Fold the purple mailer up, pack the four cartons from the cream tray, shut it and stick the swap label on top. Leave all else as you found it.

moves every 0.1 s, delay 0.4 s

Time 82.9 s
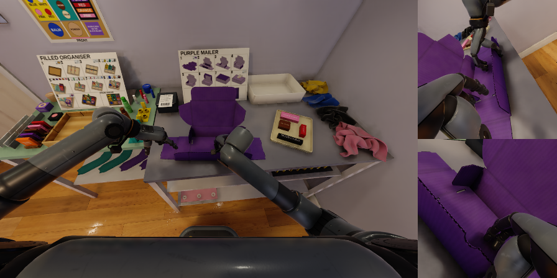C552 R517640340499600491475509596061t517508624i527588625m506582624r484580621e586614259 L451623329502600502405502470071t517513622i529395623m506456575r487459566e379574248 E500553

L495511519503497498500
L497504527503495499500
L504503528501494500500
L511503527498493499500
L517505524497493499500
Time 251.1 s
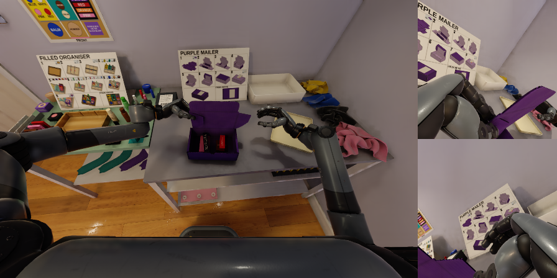C552 R560604362404523516511479597038t517520623i526573624m506574624r485574621e595612242 L487603364590531469465508407001t516470623i523454623m506452624r487453620e392560286 E500553

R499501501
hold
R500500501
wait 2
R487500497
R475500495500501500500
R474501496
R479500499
R482501501
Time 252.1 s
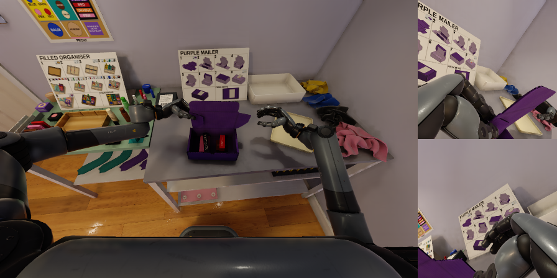C552 R559604362404523516511479597038t517520623i526573624m506574624r485574621e595612242 L487603364590531469465508407001t516470623i523454623m506452624r487453620e392560286 E500553

R484500501 Lt506460480i499517491
R490500500
hold
hold
hold
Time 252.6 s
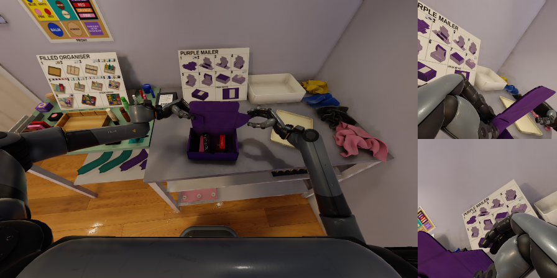C552 R547604361404523517512479597038t517520623i526573624m506574624r485574621e592614240 L487603364590531469465508407001t516470623i523454623m506452624r487453620e392560286 E500553

Rt500505500i500496500m500496500r500495500
hold
Ri500496500m500496500r500495500
Rt500503500i500496500m500496500r500495500
Rt500503500i500496500m500496500r500495500
Rt500503500i500496500m500496500r500495500
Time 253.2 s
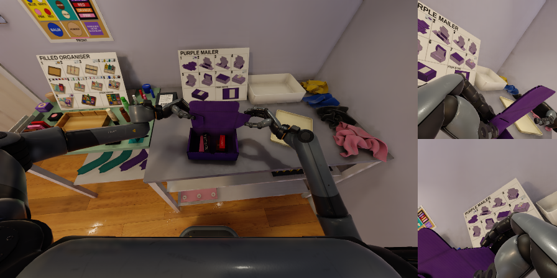C552 R545604360404523517512479597031t517523623i526571624m506571624r485570621e592614240 L487603365590531469465508407001t516470623i523453624m506452624r487453620e392560286 E500553

Rt500504500i500496500m500496500r500495500
Ri500496500m500496500r500495500 Li499517491m500514491
Rt500504500i500496500m500495500r500495500
Rt500504500i500496500m500495500r500495500
Rt500504500i500495500m500495500r500495500
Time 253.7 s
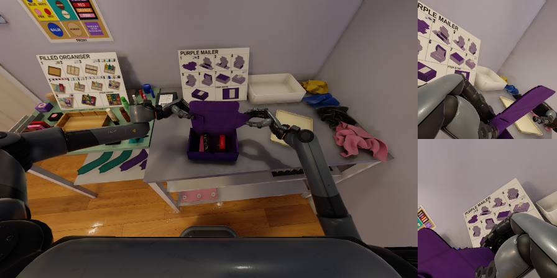C552 R545604360404523517512479597021t517527623i525565625m506565624r486563621e592614240 L487603365590531469465508407001t516470623i523453624m506452624r487453620e392560286 E500553

Rt500504500i500495500m500495500r500495500
Rt500504500i500495500m500495500r500495500
Rt500504500i500495500m500495500r500496500
Rt500504500i500495500m500495500r500497500
Rt500504500i500496500r500499500 Li499516492
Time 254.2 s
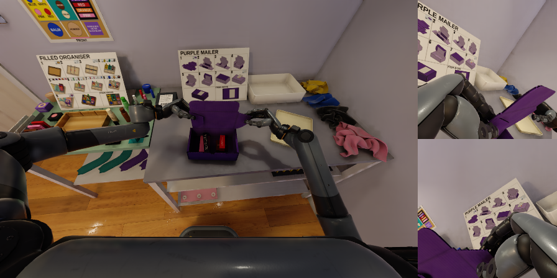C552 R545604360404523517512479597008t517533623i525558625m506558624r487556621e592614240 L487603365590531469465508407001t516470623i523453624m506452624r487453620e392560286 E500553

Rt501507498i500496498m500498499r500498499
Rt503522490i499488494m500495496r500496498
Rt505535481i498481490m500490494r500494497
Rt506538479i498479489m500489494
Ri498478489m500489494
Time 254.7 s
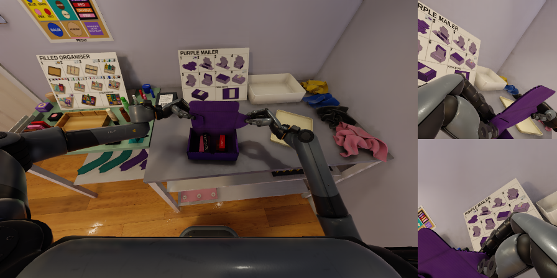C552 R545604360404523517512479597000t517536624i524553625m506553625r487552621e592614240 L487603365590531469465508407001t516470623i523453624m506452624r487453620e392560286 E500553

hold
hold
Re510495501
Re524487501
Re531480502
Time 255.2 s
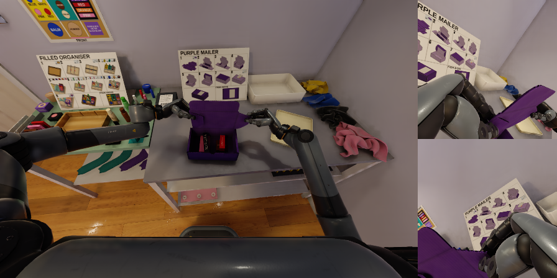C552 R545604360404523517512478597000t517539623i524552624m506552624r487552621e592614240 L487603365590531469465508407001t516470623i523453624m506452624r487453620e392560286 E500553

Re531477503
Re529476505
Re527475506
R501501501e524475507
Re520477507
